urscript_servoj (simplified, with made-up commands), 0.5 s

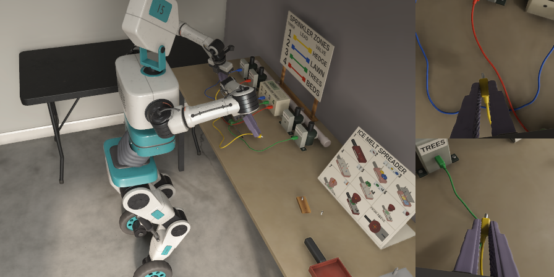R joints 111 19 -115 109 -104 91 -50, 497 -154 922, 43 -40 -81, -67 -74 1, 13. L joints 110 51 -111 108 -99 79 -95, 515 279 919, 30 15 -94, 46 -89 0, 13. Torso joints 315. Base. Camera -254 -1436 2070, 29 72 -63, 94 -34 4
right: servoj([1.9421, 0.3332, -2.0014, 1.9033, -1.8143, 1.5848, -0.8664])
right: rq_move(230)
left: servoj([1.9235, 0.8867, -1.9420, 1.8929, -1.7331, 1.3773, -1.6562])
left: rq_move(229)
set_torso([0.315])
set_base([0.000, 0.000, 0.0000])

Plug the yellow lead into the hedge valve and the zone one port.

right: servoj([1.8614, 0.2458, -1.9939, 1.6177, -1.9389, 1.3228, -1.3151])
right: rq_move(241)
left: servoj([1.8159, 0.6915, -1.8915, 1.5539, -1.6991, 1.2530, -1.9975])
left: rq_move(241)
